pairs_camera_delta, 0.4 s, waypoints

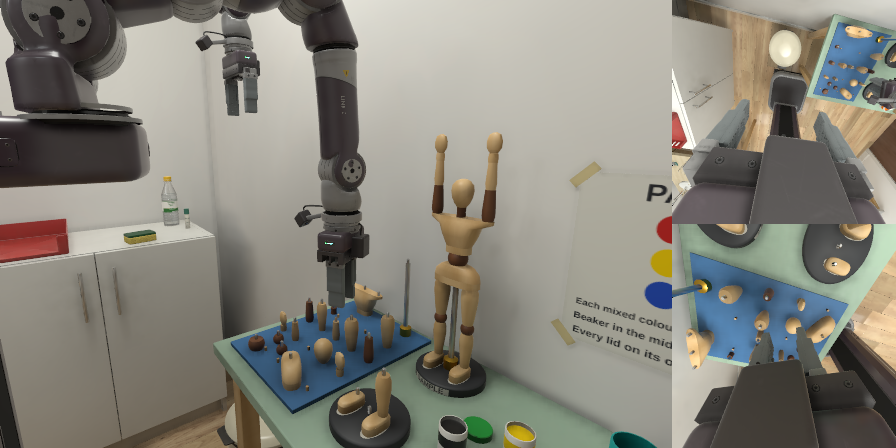R 11 128 646, 1 98 20, -43 19 -88, 35. L -228 -278 872, 0 98 21, 61 17 -77, 94. Base. Camera 400, 0 -98 -21

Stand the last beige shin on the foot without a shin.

R: position x=-39 y=-9 z=+114 rotation rx=+0.3 ry=-6.7 rz=-1.1 | L: position x=+0 y=+0 z=+1 rotation rx=-0.1 ry=+0.0 rz=+0.0 | base forward=+0 left=+0 turn_left=+0.0
